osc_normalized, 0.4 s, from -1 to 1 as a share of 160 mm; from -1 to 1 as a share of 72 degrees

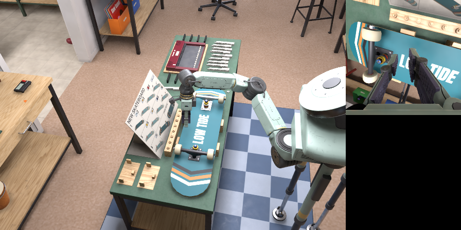R 717 -105 186, 0 24 -97, 22 -95 -23, 22. Base. Camera 455 915 1346, 21 -66 -72, -97 -24 -7

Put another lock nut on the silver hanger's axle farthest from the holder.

[0.000, 0.000, 0.000, 0.000, 0.000, 0.000, 0.63, -0.092, -0.263, 0.000]
